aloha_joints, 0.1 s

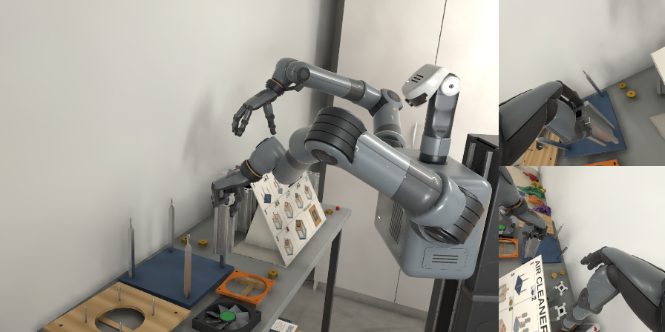R joints 75 124 -50 120 123 -67 3, 462 -383 369, 1 0 -100, 94 34 1, 96, tips 17 -13 122, 29 106 123, 6 107 125, -18 107 121. L joints 120 34 -105 110 67 -55 103, 543 -134 196, 7 -5 -100, -98 19 -8, 12, tips 16 -26 123, 25 -64 124, 6 -45 64, -14 -43 56. Torso joints 635. Base. Camera 515 1078 697, -3 -96 -29, -100 1 6
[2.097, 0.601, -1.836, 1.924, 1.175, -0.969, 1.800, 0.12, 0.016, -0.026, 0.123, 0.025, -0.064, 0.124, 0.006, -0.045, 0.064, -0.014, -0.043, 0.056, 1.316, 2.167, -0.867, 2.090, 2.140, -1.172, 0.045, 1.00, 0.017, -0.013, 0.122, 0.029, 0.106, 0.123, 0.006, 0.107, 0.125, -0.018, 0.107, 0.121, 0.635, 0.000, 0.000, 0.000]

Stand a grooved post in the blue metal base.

[2.049, 0.571, -1.870, 1.921, 1.086, -0.954, 1.864, 0.00, 0.021, -0.046, 0.118, 0.023, -0.045, 0.117, 0.006, -0.045, 0.064, -0.013, -0.043, 0.056, 1.316, 2.170, -0.869, 2.094, 2.141, -1.168, 0.044, 1.00, 0.017, -0.013, 0.122, 0.029, 0.106, 0.124, 0.006, 0.107, 0.125, -0.018, 0.107, 0.121, 0.636, 0.000, 0.000, 0.000]
